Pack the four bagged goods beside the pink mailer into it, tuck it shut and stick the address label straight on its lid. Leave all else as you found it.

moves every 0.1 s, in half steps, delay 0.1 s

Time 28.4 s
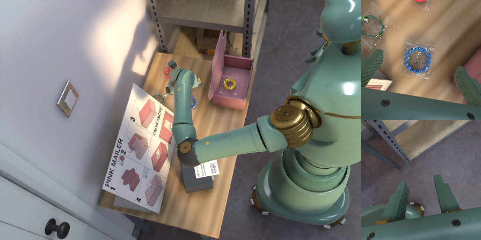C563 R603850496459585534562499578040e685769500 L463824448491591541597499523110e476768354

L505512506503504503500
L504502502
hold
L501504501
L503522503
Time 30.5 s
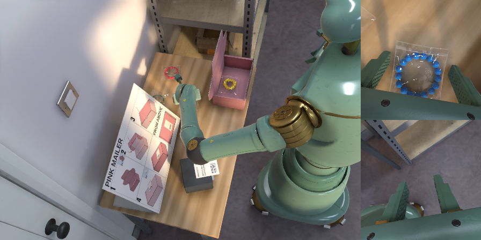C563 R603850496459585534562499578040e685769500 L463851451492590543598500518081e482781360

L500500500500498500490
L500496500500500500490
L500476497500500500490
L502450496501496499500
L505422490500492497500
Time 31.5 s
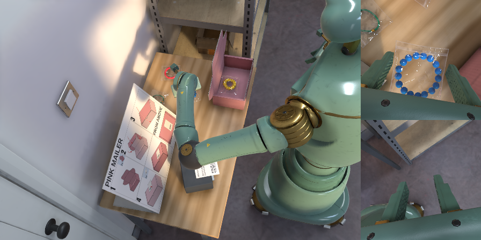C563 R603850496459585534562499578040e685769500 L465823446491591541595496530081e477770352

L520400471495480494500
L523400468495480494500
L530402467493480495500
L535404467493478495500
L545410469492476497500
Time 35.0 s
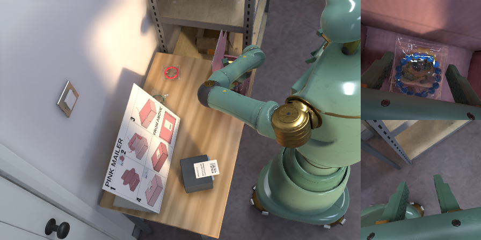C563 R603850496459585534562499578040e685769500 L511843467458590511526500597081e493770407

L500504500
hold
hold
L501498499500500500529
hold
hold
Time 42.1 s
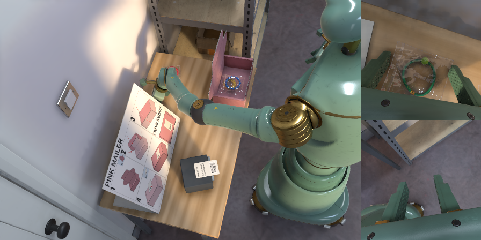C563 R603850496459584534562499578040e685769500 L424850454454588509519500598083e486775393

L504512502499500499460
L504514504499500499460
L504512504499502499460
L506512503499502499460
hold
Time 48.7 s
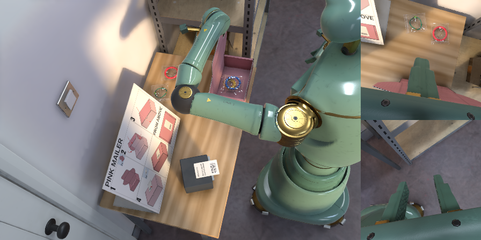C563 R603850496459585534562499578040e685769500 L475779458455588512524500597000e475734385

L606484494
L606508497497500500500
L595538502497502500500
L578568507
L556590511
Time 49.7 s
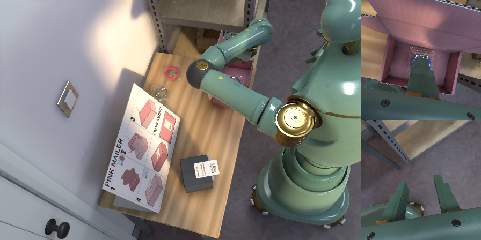C563 R603850495459585534562499578040e685769500 L513802463455589511526501597000e487740407

L491594519
L491578514
L493550510
L496522504
hold
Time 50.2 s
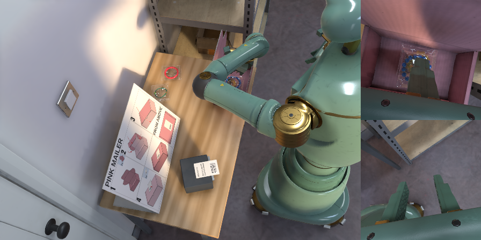C563 R603850496459585534562499578040e685769500 L511824467455588511526501597000e490758408

hold
hold
L500472497500500500540
L500442494500500500540
L500410489501500501540
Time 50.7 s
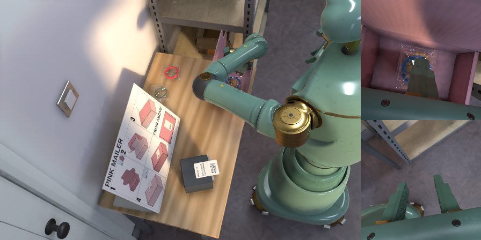C563 R603850496459585534562499578040e685769500 L511823467455588512526500597000e489757408

L499392482501498501540
L494382479501496501540
L487382477501494501540
L477384475501492501530
L463390474501488501500e487422460
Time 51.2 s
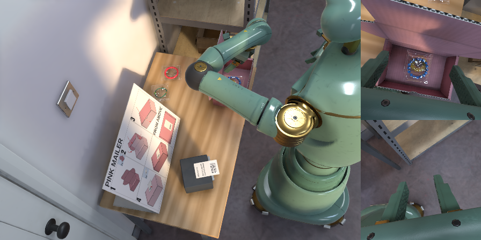C563 R603850496459585534562499578040e685769500 L510796462454588513524498597108e485736405

L434414479501482501500
L410444485501480501500
L394486494501480501500
L391524503500482503500
L394552508499484501500
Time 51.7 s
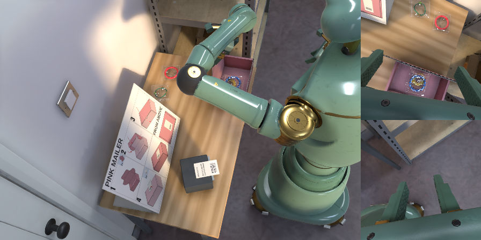C563 R603850496459585534562499578040e685769500 L491778458452587508510496599110e480726393

L398562510499486501500
L402568512500488500500
L405570512500488503500
L405572509500490503500
L405574509500492503500
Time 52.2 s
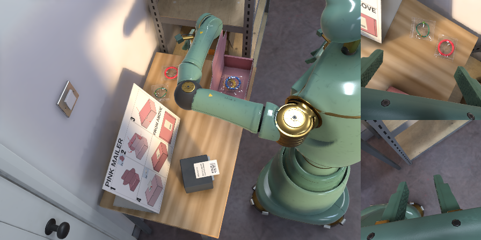C563 R603850496459585534562499578040e685769500 L464794460451587500496498600110e477741390

L405574509499492501500
L409570508499494501500
L425560504501496501500
L443546501501496501500
L470524500
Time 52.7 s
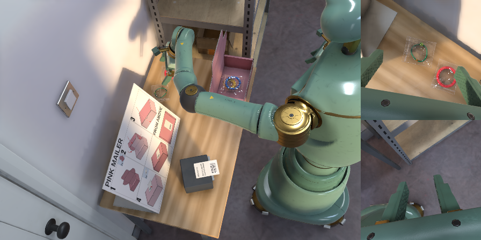C563 R603850496459585534562499578040e685769500 L441812462451587494489501599110e480754395

hold
hold
hold
L500500500
R500510500e499510501 L499512501e500530500
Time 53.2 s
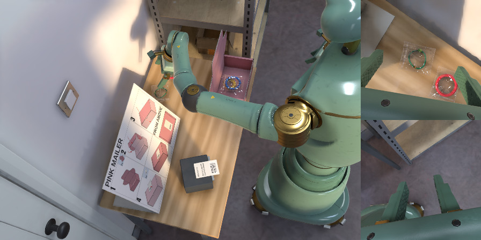C563 R603850496459585534562499578040e685769500 L437816462451587494488500599110e481756396

R501528499e497526506 L501532501e497566497
R501544499e495540507 L501548501e496588496
R500546500e495542507 L499548501e494586497
R500538500e494538508 L499538499e494580497
R500524500e495524507 L500522497e497564497
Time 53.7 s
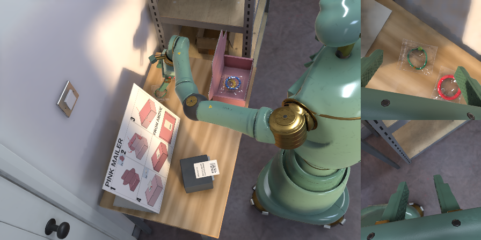C563 R603858496459585534562499578040e684776501 L437824462451587494488500599110e480772395

L500504497e504536499
Le504512502
hold
hold
hold
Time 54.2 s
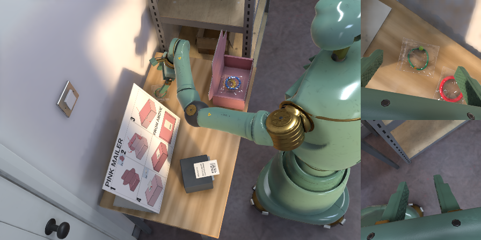C563 R603861496459585534562499578040e684779502 L437827462451587494488500599110e480781395

L492522500
L485546498501502501500
L478568496
L475576496500504500500
L476568498
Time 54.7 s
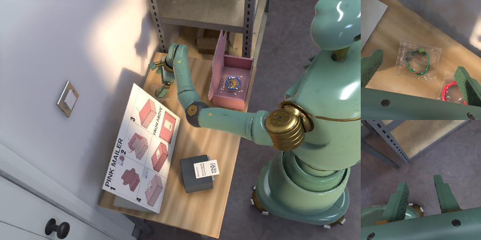C563 R603862496459585534562499578040e684779502 L434835461450587494489500599110e482783395

L480556496501502501500
L485546498
L487538498
L494524500
L499514499
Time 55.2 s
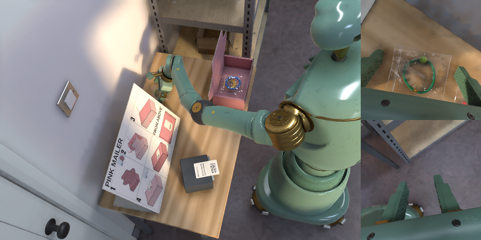C563 R603862496459585534562499578040e684779502 L428850461450587495490500600110e486787400

L500506500
L500502500
hold
hold
L500500500500500500460
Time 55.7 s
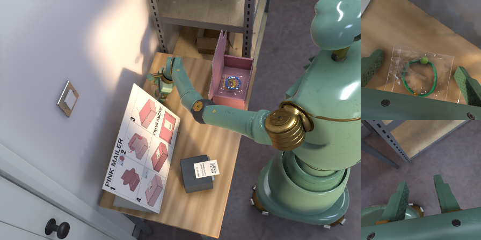C563 R603862496459585534562499578040e684779502 L428852461450586495490500600110e486787400

L500500500500500500460
L500500500500500500460
L500500500500500500490
L500500500500500500490
R500498500 L500500500500500500490
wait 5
L503476497
L506448495
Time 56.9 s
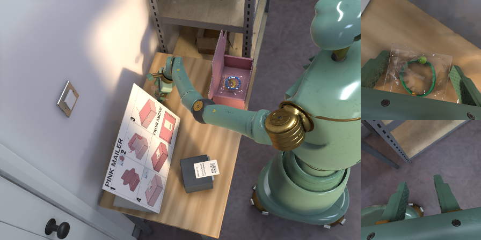C563 R603861496459585534562499578040e684779502 L428852461450587495490500600094e487787401

L514418492501502501500
L523402490501504501500e466474458
L532394490500504500500
L537394490499504499500
L543396490500506500500
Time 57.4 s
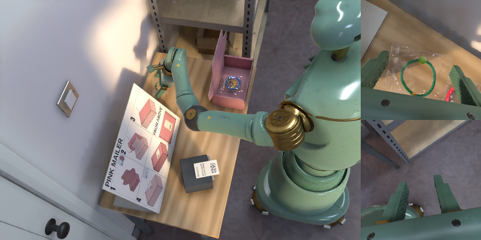C563 R603861496459585534562499578040e684779502 L433831459449586497493499600094e479782391

L547400489500506500500
L554402491500506500500
L557404494499506499500
L561406495497506500500
L567410496497508500500
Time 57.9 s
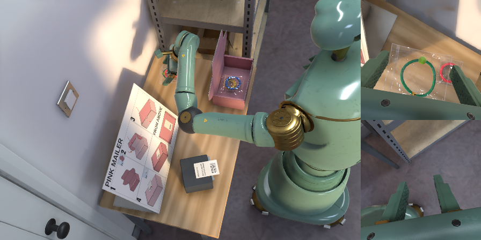C563 R603861496459585534562499578040e684779502 L446805457449586501499498600094e475774386

L571414497499508499500e486414502
L577418497499508499500e490398504
L582422498499508499500e497390506
L588428498499508499500e505396509
L592436499497508497500e514406515
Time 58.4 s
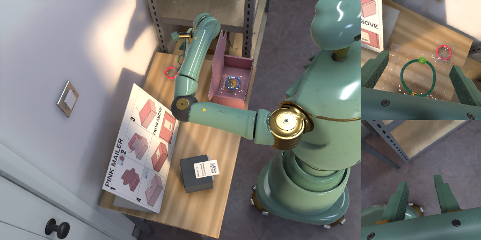C563 R603861496459585534562499578040e684779502 L463785457448585505506498600094e472752388

L598446500497510497500
L605462501499510499500
L608480502499510499500
L606508503499512496500
L602534504499512496500
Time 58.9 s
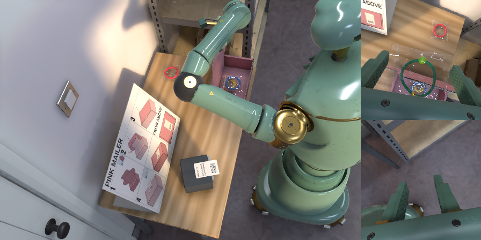C563 R603861496459585534562499578040e684779502 L491772458449586509516499599094e478732394

L585562506497510497500e521524552
L566582510499508499500
L546596512499506499500
L531604513500506500500
L516606515501506499500e502598523
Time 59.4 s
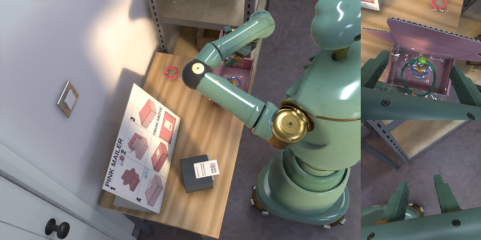C563 R603861496459585534562499578040e684779502 L511789460452587512524500597094e484738407

L505606517e500608511
L495606521e507608505
L491604522501502501500e511602498
L489586518e510586493
L490564512e507564490
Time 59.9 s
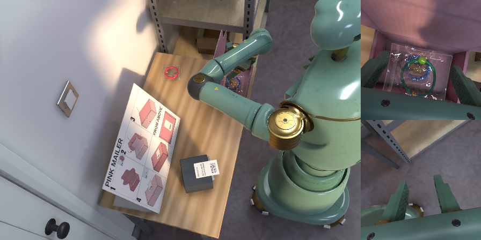C563 R603861496459585534562499578040e684779502 L512817466452587513526500597094e485765410

L491534508e505536493
hold
hold
hold
L494518500
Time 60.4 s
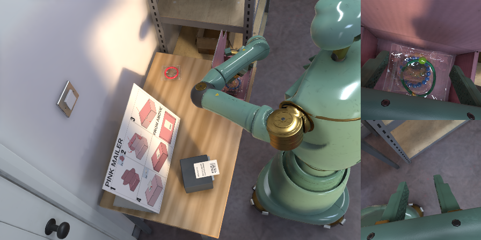C563 R603861496459585534562499578040e684779502 L511826467452587514527500596094e486774409

L490538501
L490550501
L491550502
L493542501
L496532501
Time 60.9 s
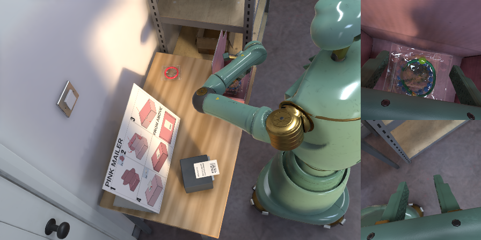C563 R603861496459585534562499578040e684779502 L508836468452587513526500596094e488781407

L497526500
L497522500
hold
L500504500
hold
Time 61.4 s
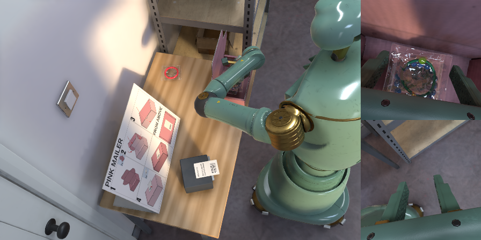C563 R603861496459585534562499578040e684779502 L507842468452587513526500596094e489785406

hold
L500498500500500500516
hold
hold
hold
L501494499
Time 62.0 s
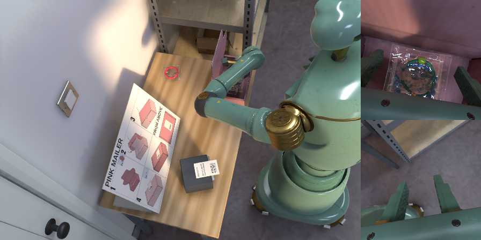C563 R603861496459585534562499578040e684779502 L507842468452587513526500596110e489785406

L506474497
L510452496
L519432494501498499500
L529424493502492496500
L537438490503476486500
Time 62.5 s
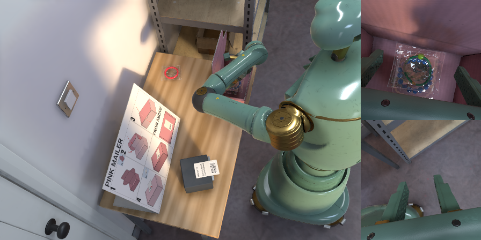C563 R603861496459585534562499578040e684779502 L510831467452587514526499597110e487779407

L541460489507462475500
L544472489510454469500
L547476489511452468500e498482504
L550476489511450468500e499486501
L551478488510450469500e497488500
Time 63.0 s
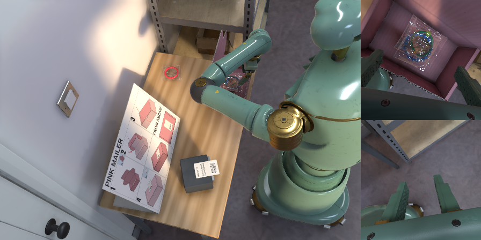C563 R603861496459585534562499578040e684779502 L522822465470595507488489599110e487769411

L551476491511452471500
L551478491511454468500
L553476492511452468500
L551476491511452468500
L551474494513454469500
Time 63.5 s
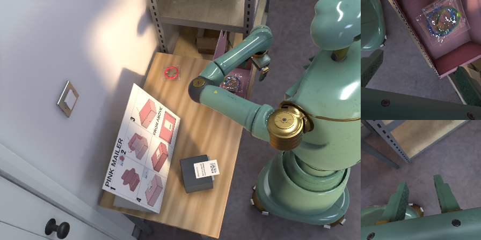C563 R603861496459585534562499578040e684779502 L536816463494599510443488581110e485766410

L548476493511456471500e495510488
L543480493508460473500e496512490
L536484494507466478500e495508491
L524488497505478485500e497506494
L513492499503488492500
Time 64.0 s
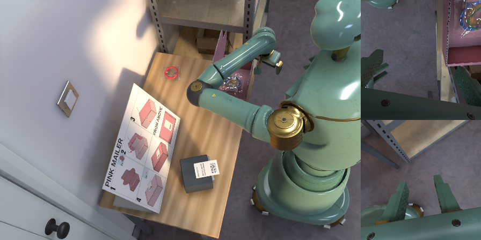C563 R603861496459585534562499578040e684779502 L547810461512597520416499555110e484767408

L507496499
hold
L500498500501500499500
hold
hold
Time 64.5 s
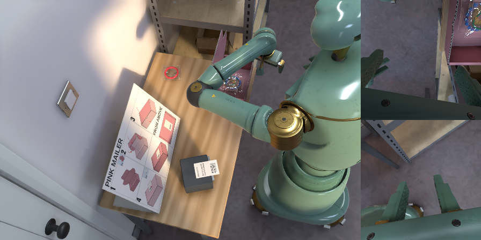C563 R603861496459585534562499578040e684779502 L548810461514597522414500552110e483768407

hold
R500488500e503492497 L501488499e497452500
R500470500e505476493 L501472499e497402497
R501454499501500501500e506462495 L500454497e503380492
R501452499e506458495 L500450497e507388490
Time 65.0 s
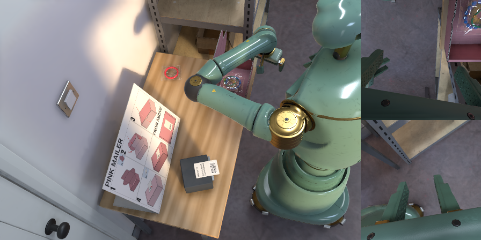C563 R603857496458584534562499578040e684777502 L548805462514597522414500552110e483758407

R500456500e503462494 L499456499500500500500e510404491
R500468500499500499500e503470492 L499468501e512422492
Re502484493 Le509448495
L499496499
hold
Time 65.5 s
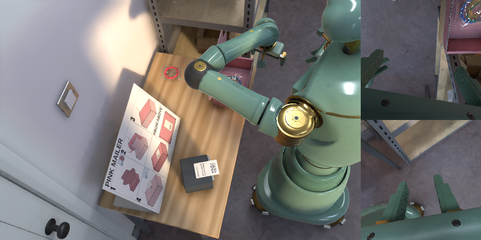C563 R603849496458584534562499578040e685768500 L548797461513597522414500552110e485735404

R500498500
hold
hold
B500504509
B500512525
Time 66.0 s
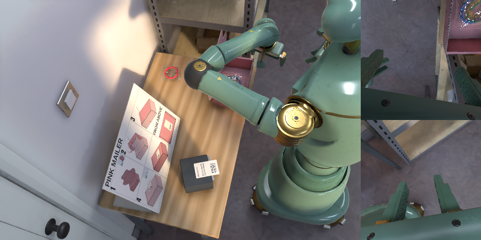C563 R603849496458585534562499578040e685768500 L548797461514597522414500552110e485734404

B500520542
R496496496 B500526555
B499530562
B499530562
B499526555
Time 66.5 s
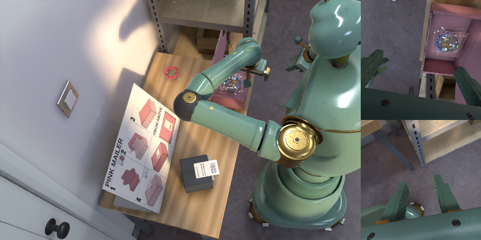C563 R576849484453585526547499588040e660768503 L528797441509597524407500536110e477734377

B500519541
L503500503 B500511523
hold
hold
hold
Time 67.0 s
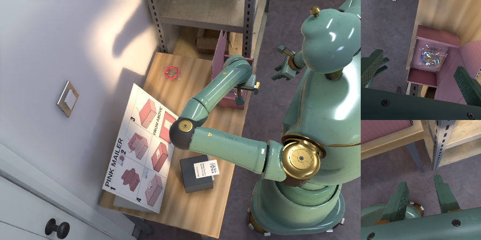C563 R562849476451585521538499593040e640768503 L519797427507597525403500526110e475735355

hold
hold
hold
L497500500500500500460
L477500505500500500460
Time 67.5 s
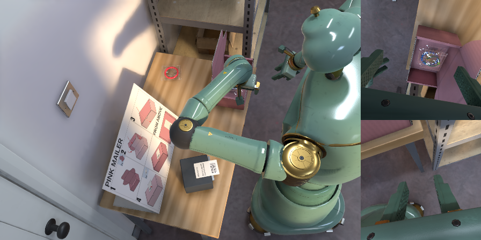C563 R562849476451585521538499592040e640768503 L519797428507597525403500526110e475734355

L454498512500500500460
L427498521500500500468
L410498526
L407498526
L417498522
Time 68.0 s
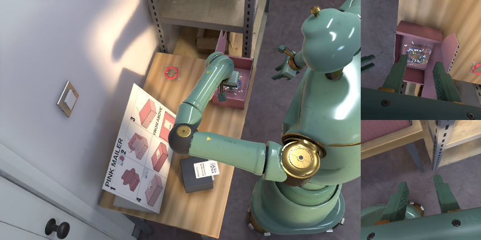C563 R562849476451585521538499592040e640768503 L502797432507597525403501526040e473737352

L438498516
L460498510
L480498505
hold
hold
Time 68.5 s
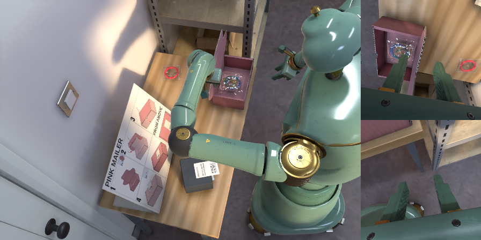C563 R562849476451585521538499592040e640768503 L490797435507597525403501526040e473739351

L503498500500500500500
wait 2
L501522504501500501495
L504542510
L505548512
L504542510501500501500
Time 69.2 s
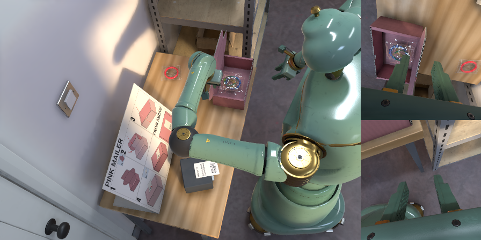C563 R562849476451585521538499592040e640768503 L490801436507597525403500526035e473742352

L502538509
L502532509
L503518506
hold
hold
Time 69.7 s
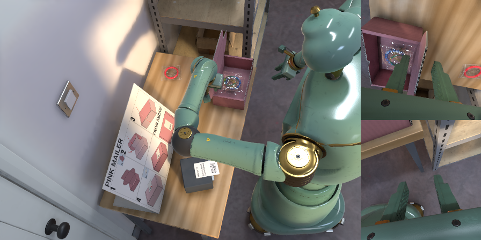C563 R562849476451585521538499592040e640768503 L491811439506597525403499526035e474748355

hold
hold
hold
R500500500500500500540 L500500500500500500465
R500500500500500500540
R501498499500500500540
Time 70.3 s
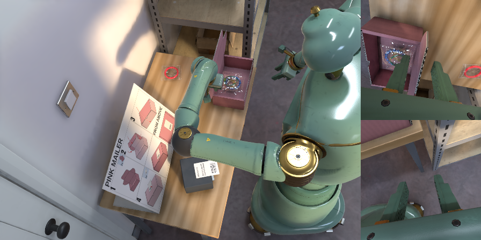C563 R562849476451585521538499592041e640768503 L491811439506597525403499526034e474748355

R501498499500500500530
hold
R500500500
hold
hold
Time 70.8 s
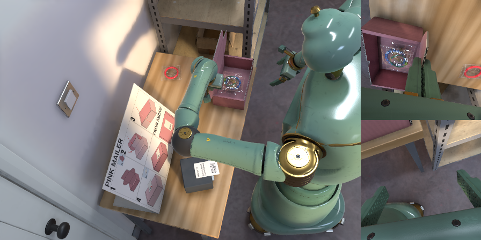C563 R562849476451585521538499592106e640768503 L491811439506597525403499526002e474748355

L496498490
L485498475
L479498462
L476498457
L475500455
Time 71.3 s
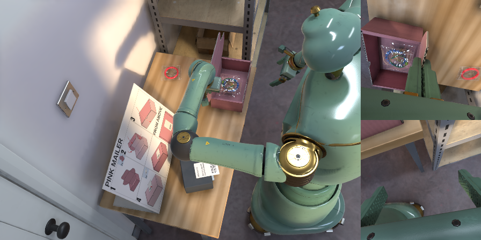C563 R562849476451585521538499592110e640768503 L488811435506597525403499526002e473748350

L473500456
L473500456
L475498455
L475498455
L475498455
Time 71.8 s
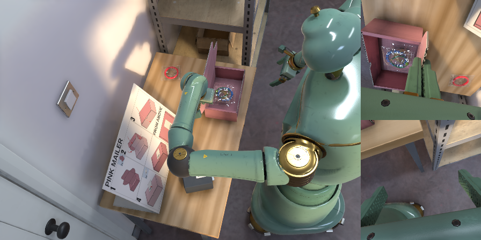C563 R562849476451585521538499592110e640768503 L482811423506597525403499526002e471748338

R487492501 L475500455
R467482503503502500500 L475500455
R440470506506504503500 L475500455
R415462505508506503500 L475498455
R401454504507508502500 L473498456
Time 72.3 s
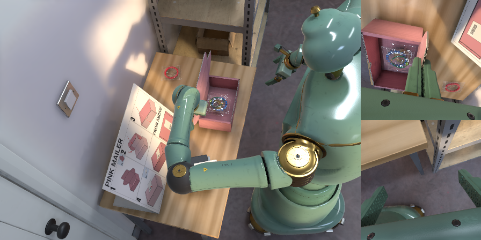C563 R558847476451584522539498592110e638772502 L476811412506597525403499526002e471748326

R399446503507508502500 L473500456
R404440499507508502500 L475500455
R408434498506508500500 L475500455
R412428496506506500500 L476498457
R417424495506506500500 L475498458
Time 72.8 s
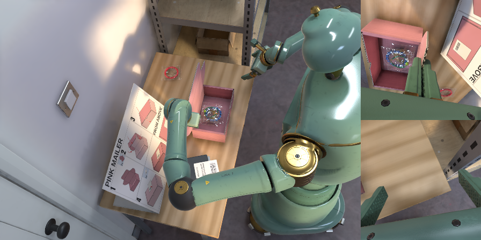C563 R530831477452582531546493589110e619791497 L468811399506597525403499526002e473748314

R421420494504506499500 L479498462
R422416493503506497500 L484500471
R425416496503504497500 L491500481
R427416497503504497500
R425416498500502497500e390460493
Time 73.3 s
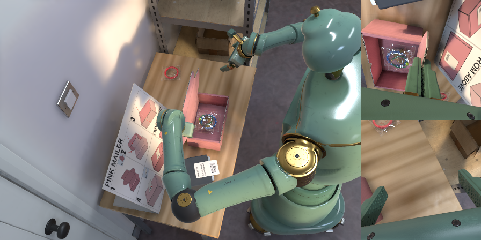C563 R509810476454581536549489586110e590797491 L463811390506597525403499526002e475748307

R424418500499500496500e399422520
R419428509497498494500e413414521
R413444518495494494500
R406470524492488497500
R403502530490484498500
